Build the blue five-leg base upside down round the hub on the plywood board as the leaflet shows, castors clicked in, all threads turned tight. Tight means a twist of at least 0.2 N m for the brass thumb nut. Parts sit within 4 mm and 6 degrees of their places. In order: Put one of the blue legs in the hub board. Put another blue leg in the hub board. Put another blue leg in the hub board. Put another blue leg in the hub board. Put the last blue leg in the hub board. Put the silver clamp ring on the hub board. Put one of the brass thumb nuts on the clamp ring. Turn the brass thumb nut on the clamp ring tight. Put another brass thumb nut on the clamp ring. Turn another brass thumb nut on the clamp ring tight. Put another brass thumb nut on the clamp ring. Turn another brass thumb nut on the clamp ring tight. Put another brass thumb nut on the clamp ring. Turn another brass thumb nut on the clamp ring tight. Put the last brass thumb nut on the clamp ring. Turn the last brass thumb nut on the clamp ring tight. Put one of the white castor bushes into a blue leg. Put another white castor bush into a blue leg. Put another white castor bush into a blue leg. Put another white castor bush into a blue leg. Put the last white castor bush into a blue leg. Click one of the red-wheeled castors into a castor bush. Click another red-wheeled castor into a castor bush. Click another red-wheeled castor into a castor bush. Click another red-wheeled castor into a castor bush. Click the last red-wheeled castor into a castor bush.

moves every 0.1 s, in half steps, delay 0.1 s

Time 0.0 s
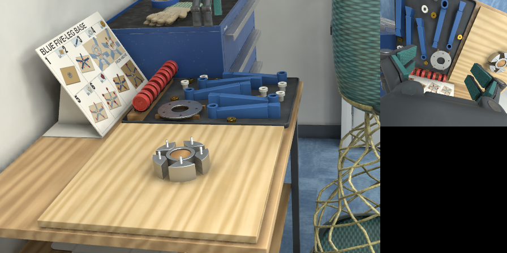C525 R505594623499600500474500403112e571471699

hold
R500494500
R500480500e500482500
R500464500e500464500
R501454498e500454500
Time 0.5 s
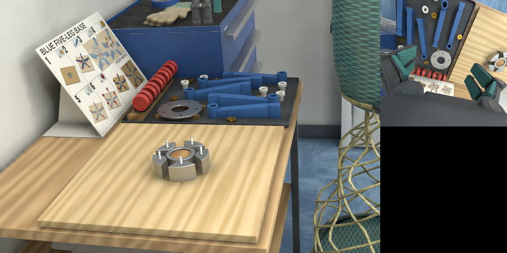C525 R505591623499600500474500403112e572470699

R501452498e503456499
R500458500e500458500
R500472500e494464498
hold
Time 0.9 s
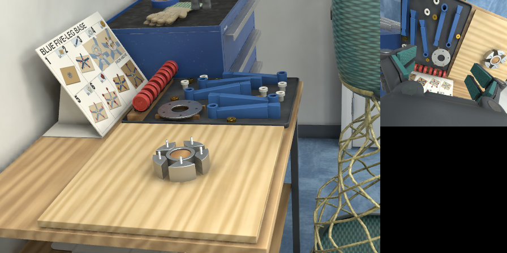C525 R505581623499600500474500404112e572460699

hold
hold
hold
hold
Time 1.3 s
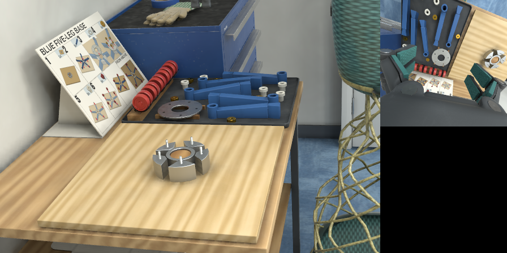C525 R505581623500600500474500403112e571458699

B500500499
B500500494
B500500486
B500500477
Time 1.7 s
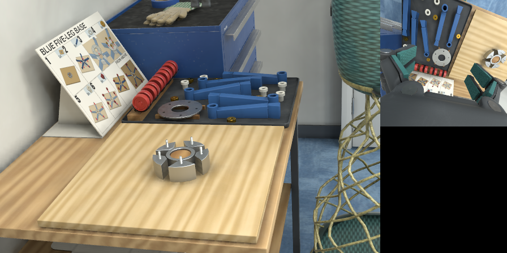C525 R505581625500600500473500404112e572458699

R501498503 B500500469
B500500460
R502500501 B500500452
R502500501 B500500445
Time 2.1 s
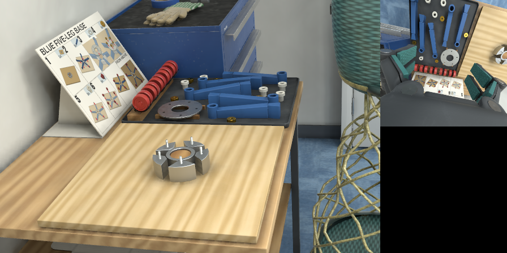C525 R506581639500600500463500407112e580458705

B500500439
B500500433
B500500428
R502500501 B500500424
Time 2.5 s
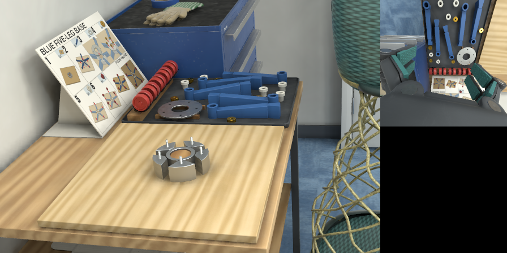C525 R513581664500600500446500416112e596458714

B500500421
B500500419
B500500418
B500500417
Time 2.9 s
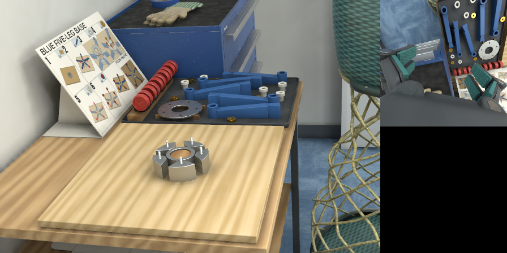C525 R527581692500600500428500431112e620458722

B500500418
B500500420
B500500422
B500500426
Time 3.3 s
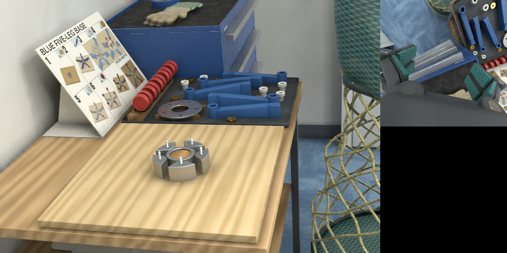C525 R549581717500600500413500451112e646458723

B500500430
B500500436
B500500442
B500500449
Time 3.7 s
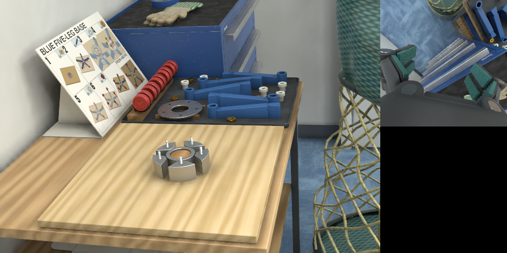C525 R571581734500600500405500469112e668458719

R498498499 B500500456
B500500464
R497500498 B500500472
B500500481
